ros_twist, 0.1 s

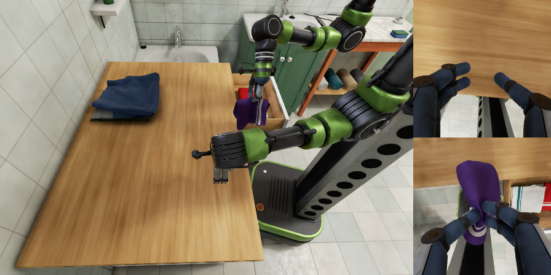R 365 44 1028, 2 1 -100, 31 -95 0, 2, tips 0 -11 145, 12 8 146, -12 8 145. L 420 359 953, 0 0 -100, 34 -94 0, 32, tips 0 25 145, 12 -24 147, -12 -24 146. Base. Camera 380 705 1564, 15 -60 -78, -96 -28 3

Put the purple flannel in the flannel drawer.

right_twist: {linear: {x: -0.112, y: -0.055, z: -0.039}, angular: {x: 0.00, y: 0.00, z: 0.00}}
right_gripper: {position: 0.000}
right_thumb: {thumb_x: 0.000, thumb_y: 0.000, thumb_z: 0.000}
right_index: {index_x: 0.000, index_y: 0.000, index_z: 0.000}
right_middle: {middle_x: 0.000, middle_y: 0.000, middle_z: 0.000}
left_twist: {linear: {x: -0.001, y: -0.003, z: 0.002}, angular: {x: 0.00, y: 0.00, z: 0.00}}
left_gripper: {position: 0.032}
left_thumb: {thumb_x: 0.000, thumb_y: 0.000, thumb_z: 0.000}
left_index: {index_x: 0.000, index_y: 0.000, index_z: 0.000}
left_middle: {middle_x: 0.000, middle_y: 0.000, middle_z: 0.000}
cmd_vel: {linear: {x: 0.000, y: 0.000}, angular: {z: 0.00}}
